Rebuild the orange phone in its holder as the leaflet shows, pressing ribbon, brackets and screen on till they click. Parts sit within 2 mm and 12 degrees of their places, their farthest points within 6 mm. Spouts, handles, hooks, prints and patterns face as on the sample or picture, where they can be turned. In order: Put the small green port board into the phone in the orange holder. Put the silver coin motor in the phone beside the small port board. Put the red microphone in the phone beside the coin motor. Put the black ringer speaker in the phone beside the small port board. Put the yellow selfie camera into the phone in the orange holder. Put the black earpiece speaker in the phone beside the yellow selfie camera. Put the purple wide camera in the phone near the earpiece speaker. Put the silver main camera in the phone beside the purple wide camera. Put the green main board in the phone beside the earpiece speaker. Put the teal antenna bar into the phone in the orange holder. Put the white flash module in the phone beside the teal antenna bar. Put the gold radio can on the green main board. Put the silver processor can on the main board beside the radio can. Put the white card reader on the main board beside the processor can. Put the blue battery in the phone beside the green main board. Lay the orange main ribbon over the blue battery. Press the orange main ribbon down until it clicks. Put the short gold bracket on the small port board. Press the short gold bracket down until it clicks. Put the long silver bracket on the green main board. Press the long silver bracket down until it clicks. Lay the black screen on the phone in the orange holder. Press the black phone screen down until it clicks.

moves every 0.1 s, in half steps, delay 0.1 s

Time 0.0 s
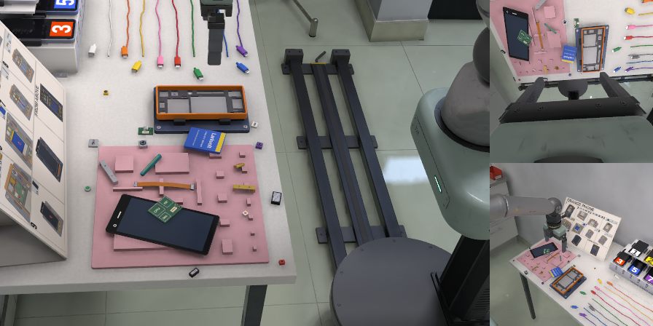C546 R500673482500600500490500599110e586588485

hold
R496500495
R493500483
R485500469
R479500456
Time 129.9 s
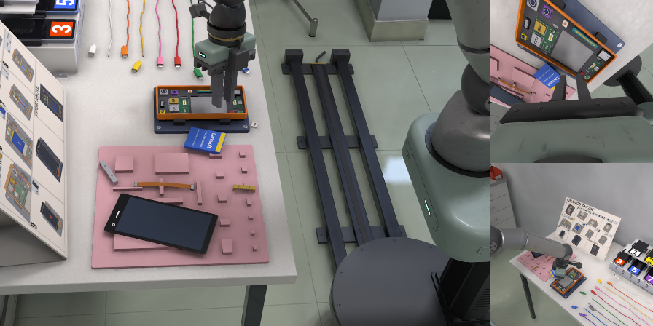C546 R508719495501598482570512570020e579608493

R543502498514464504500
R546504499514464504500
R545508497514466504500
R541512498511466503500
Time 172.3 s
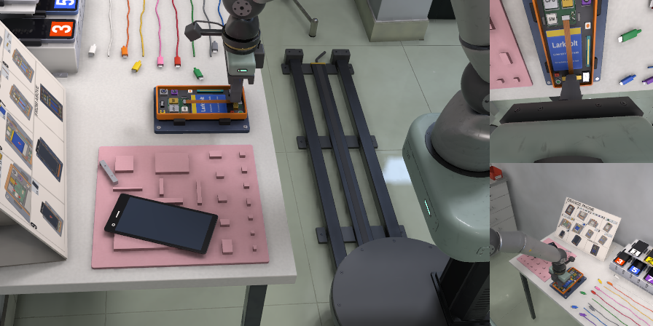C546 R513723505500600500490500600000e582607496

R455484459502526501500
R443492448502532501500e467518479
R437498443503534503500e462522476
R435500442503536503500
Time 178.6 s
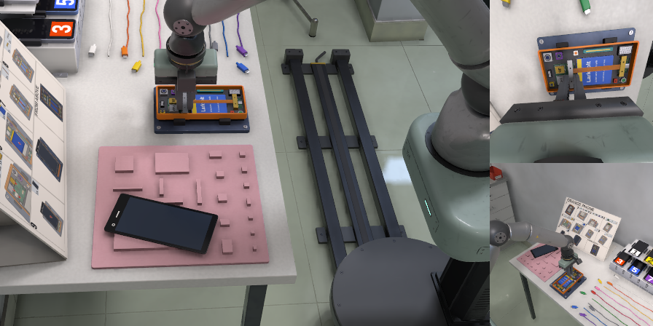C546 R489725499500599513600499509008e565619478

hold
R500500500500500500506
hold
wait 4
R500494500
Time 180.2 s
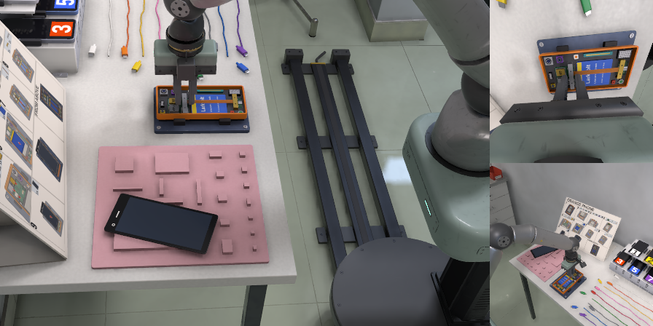C546 R488724501501600500600499510014e564619484

R500500500
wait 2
R500504500
R500508500
R500512500
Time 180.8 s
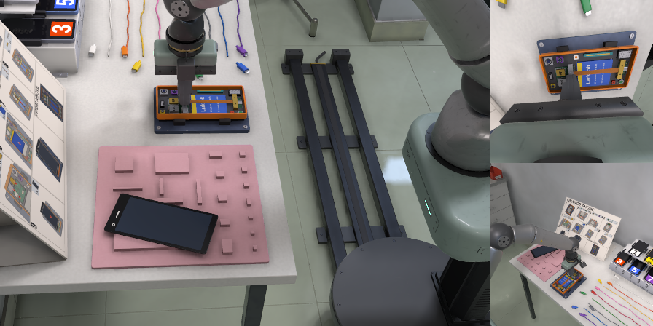C546 R488724501501600501600499510000e564619484

R500514500
R500520500
R500524500
R500528500
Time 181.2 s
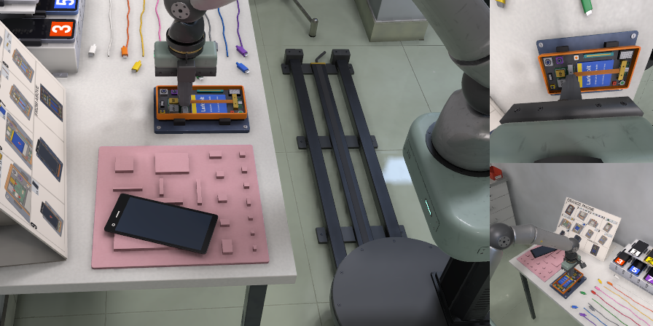C546 R488725501500600500600500510000e564619484

R500530500
hold
hold
R500512500
R500494500
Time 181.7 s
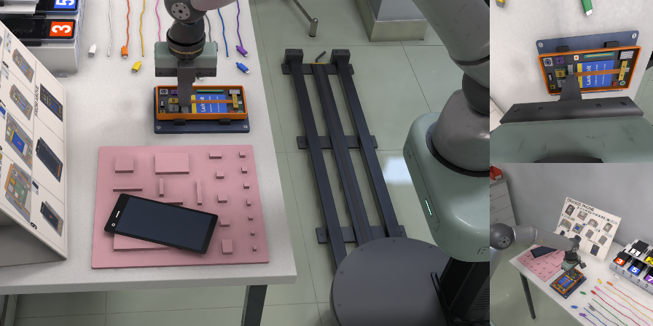C546 R488725501500600500600500510000e563619484

R499482496
R498474486501496502540
R498480465500484500540
R498486444500472500540
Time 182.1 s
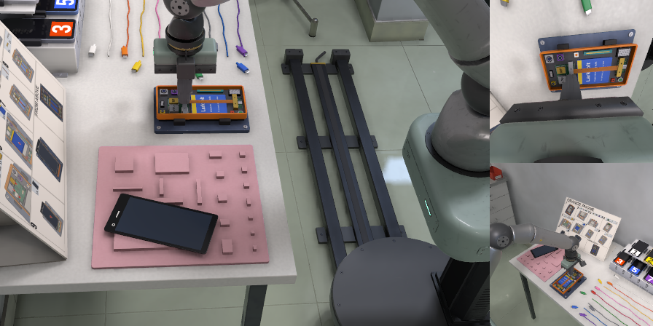C546 R488722499500600501599500511007e565618484

R495492433500466500540
R495496426500464500540
R495500426500464500514
R495500426500464500500
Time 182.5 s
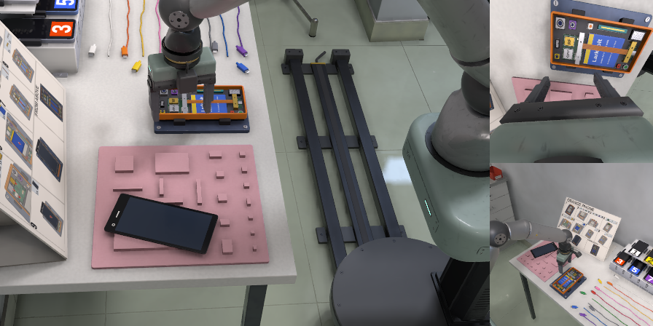C546 R487720485500600501594499534087e566617480

R495500426498464501500
R495500426498464501500
R495500428500464500500
R495502426500464500500
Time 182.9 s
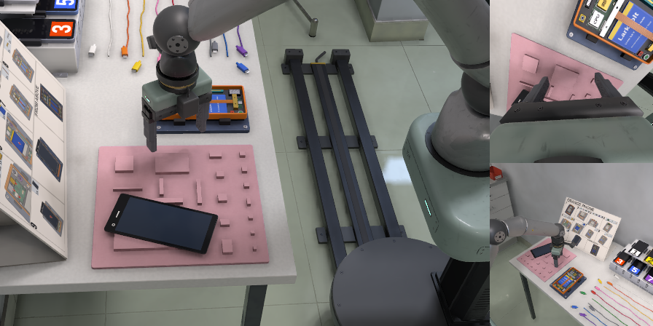C546 R486720469500600500581500559091e566618475

R495502426500466500500
R495500426500466500500
R495500426500464500500
R495500428500464500500
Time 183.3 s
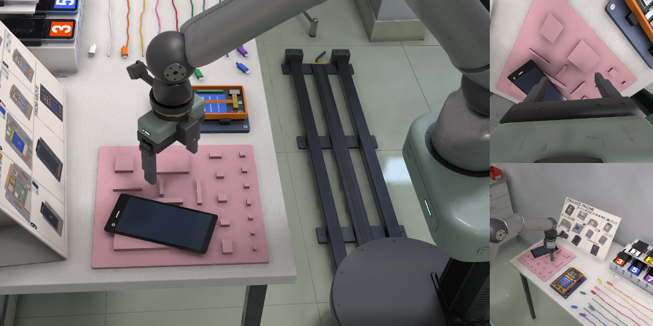C546 R485720452500600500562500579091e564621470

R495502428498464501500
R495508428498464501500
R496516438500468500500
R496524451500472500500
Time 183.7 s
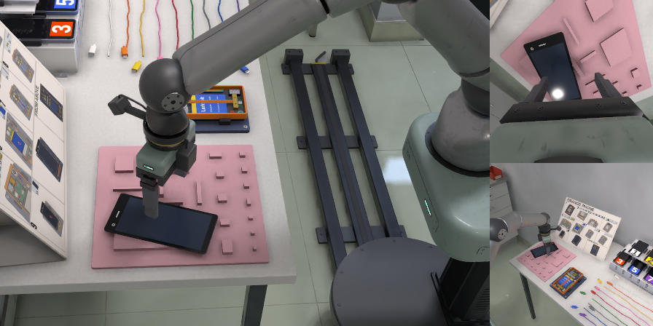C546 R484720436500600500537500593091e562625465

R497524470500482500500
R499522488500492500500
R499512496
hold
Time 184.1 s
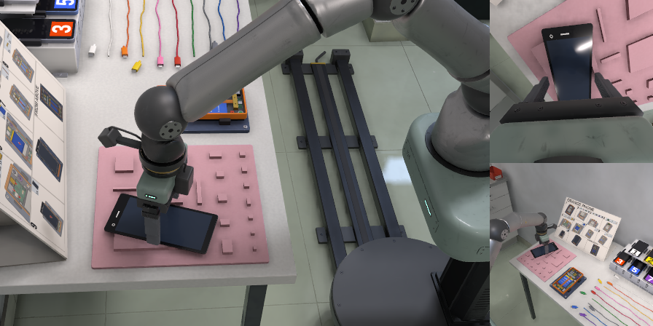C546 R484725429500600500523500597091e559629461

hold
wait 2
R499506502
R497512505
R497512505
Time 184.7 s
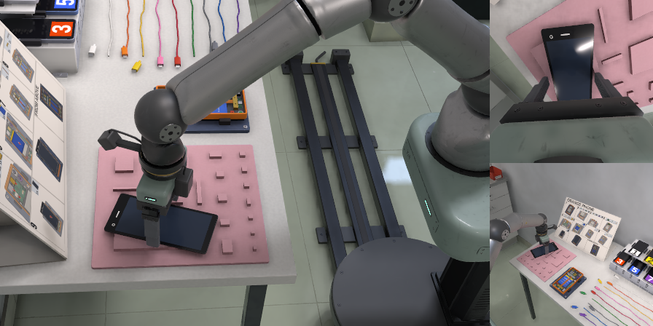C546 R483727429500600500523500597091e559629461

R498508501
R500506500
R500506500
hold
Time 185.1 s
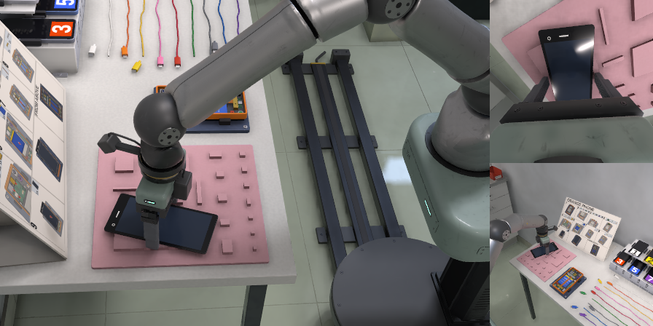C546 R483729429500600500523500597091e558630461

R500500500500498500500
R500500500500498500491
R500500500500500500500
hold
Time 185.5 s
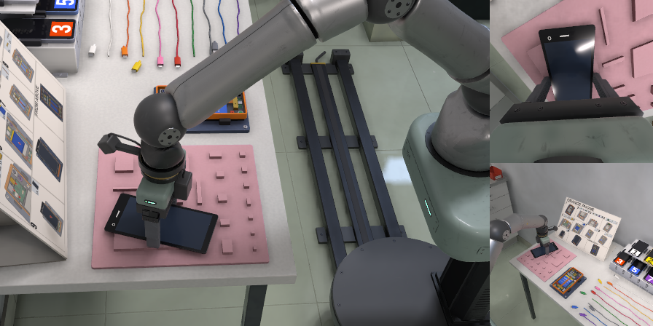C546 R483729429500600500522500597084e558630462

hold
R500486500500500500497
R502472506
R505460525500496500500
R508458550500492500500
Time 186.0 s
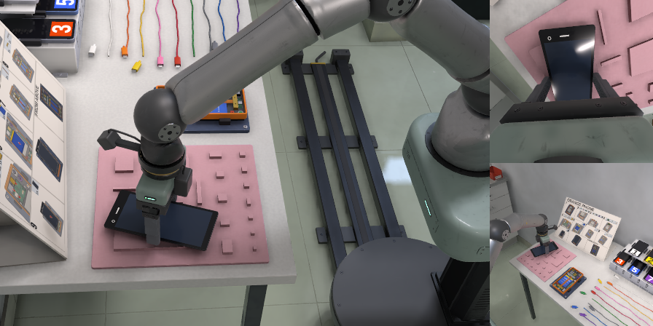C546 R483726430500600500522500597084e559629462

R513470578500488500500
R516488597500488500500
R519498605500488500500
R519498607500486500500
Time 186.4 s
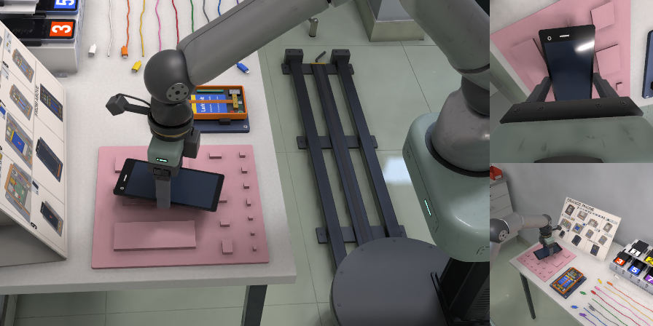C546 R486720446500600500515500599084e564621471

R519500607500486500500
R519500607500488500500
R519498605502488499500
R519500605501488498500e513488552
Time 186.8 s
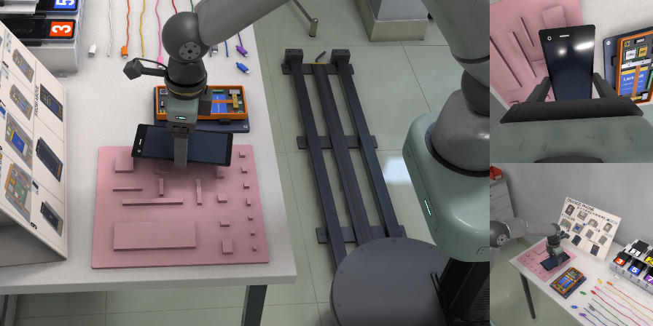C546 R490720470499600499504501600084e568616483

R518502603499488498500
R516506597500488500500
R515508579500490500500
R512512563502492499500
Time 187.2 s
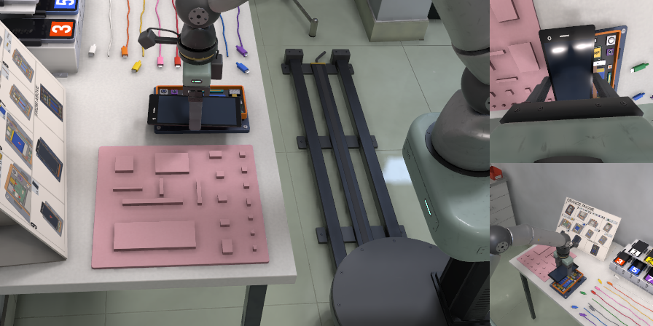C546 R494720493500600500495500600084e571614493

R507510544
R504506528500498500500
R502504514
hold
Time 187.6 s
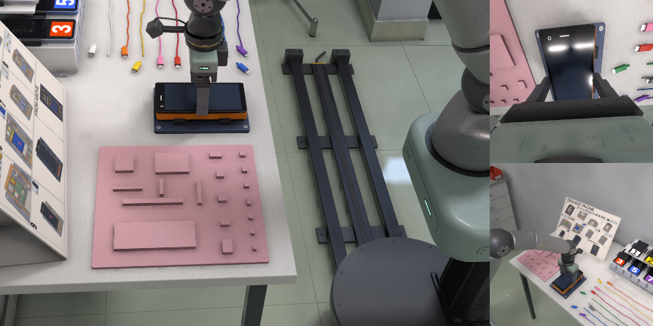C546 R496722503500600500491500600084e571614498

hold
hold
R500502500
R500506500
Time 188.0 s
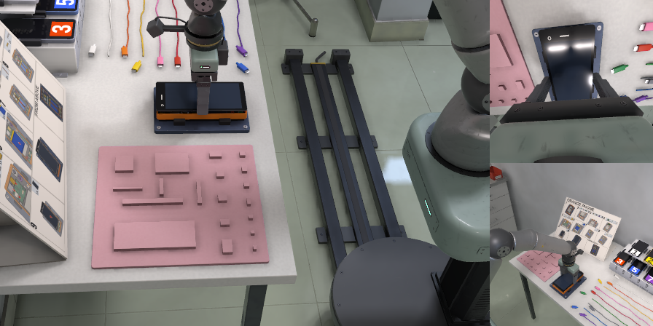C546 R496723504500600500491500600084e571614498

R502506499
R502504499
R500502500
hold
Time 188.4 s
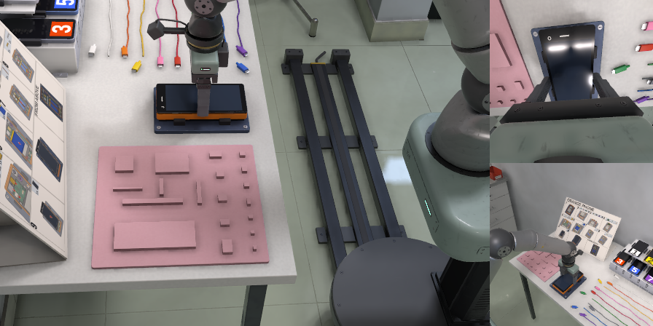C546 R496724504500600500491500600084e571614498

hold
hold
R500500500501500502506
hold
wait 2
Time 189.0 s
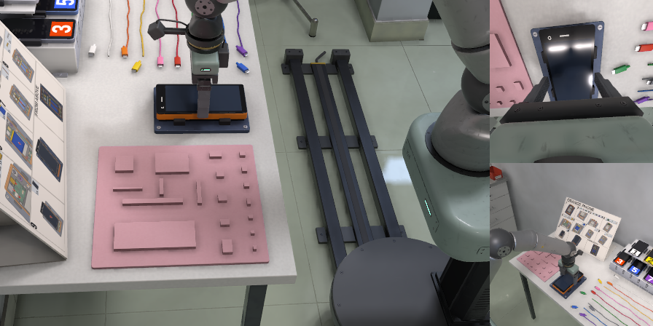C546 R496724504499600500491500600090e571614498

hold
hold
R500494500
R500488500
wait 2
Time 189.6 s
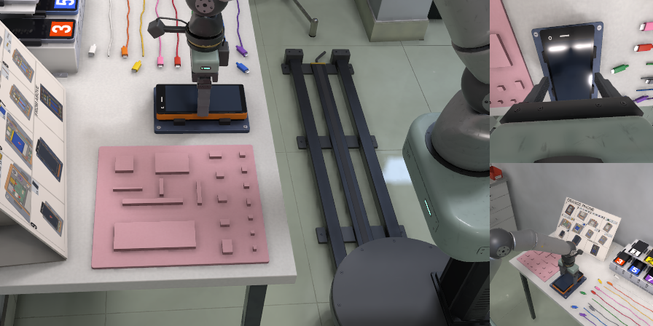C546 R496723504499600500491500600090e572614498

R500500500499500498460
R500500500499500498460
R500500500500500500460
R500500500500500500460
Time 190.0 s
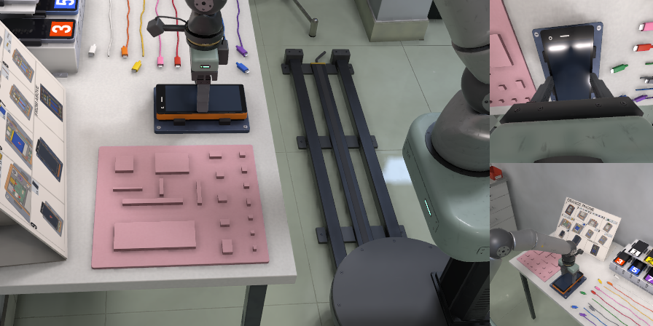C546 R496722504500600500491500600057e571614498

R500500500500500500460
R500500500500500500483
hold
hold
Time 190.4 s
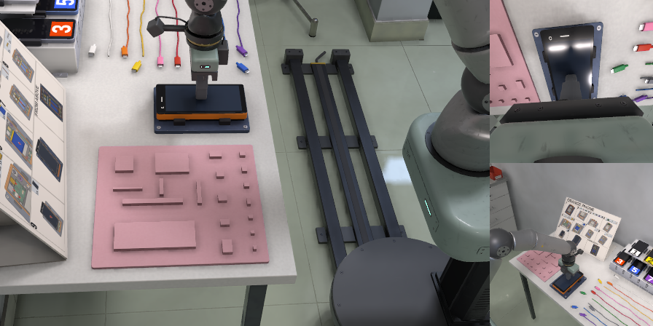C546 R496722504500600500491500600000e571614498

R500502500
R500506500
R500508500
R500512500
R500514500
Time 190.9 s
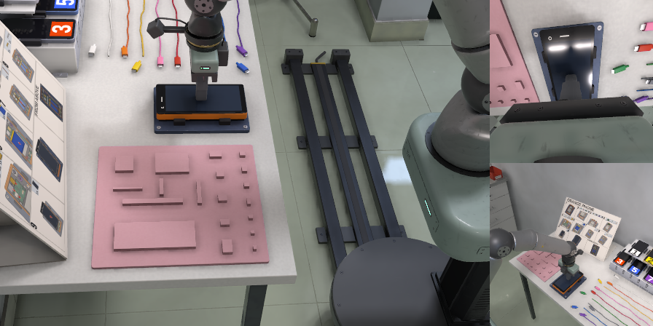C546 R496723504500600500491500600000e571614498

R500518500
R500524500
R500528500
R500530500
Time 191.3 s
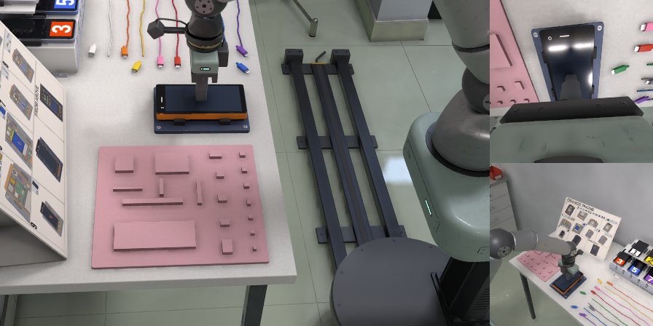C546 R496724504500600500491500600000e571614498

hold
hold
R500512500
R500494500
R500482500
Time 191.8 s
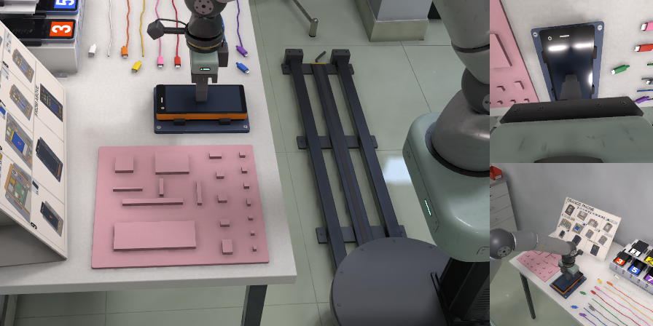C546 R496724504500600500491500600000e571614498

R500470500
R500456500
R500446500500500500540
R500444500500500500540
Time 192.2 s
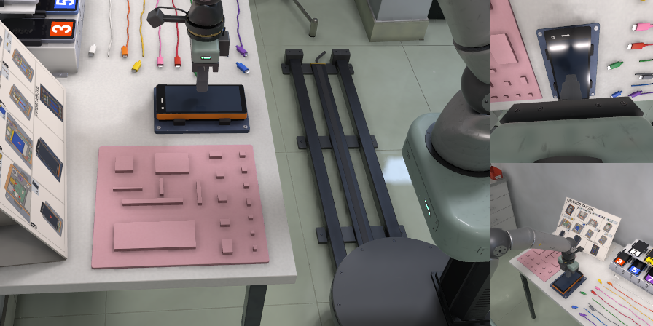C546 R496716504500600500491500600000e574612497

R500450500500500500540
R500466500500500500513
R498484501
R498496501
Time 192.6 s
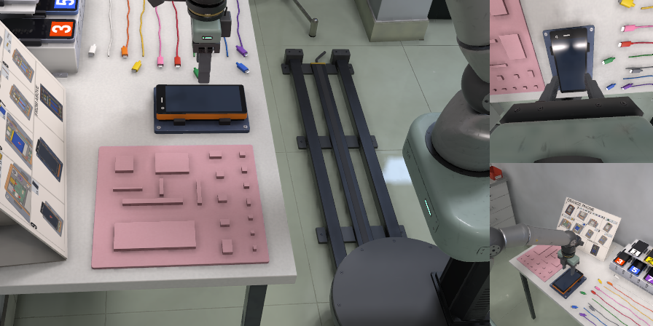C546 R496707504500600500491500600051e578609497

hold
hold
hold
hold
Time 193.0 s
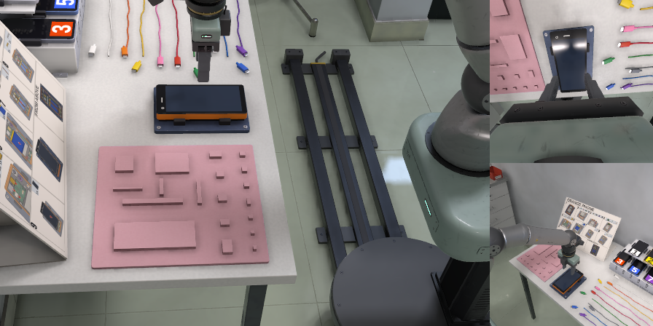C546 R496706504500600500491500600051e578609497

hold
hold
hold
hold
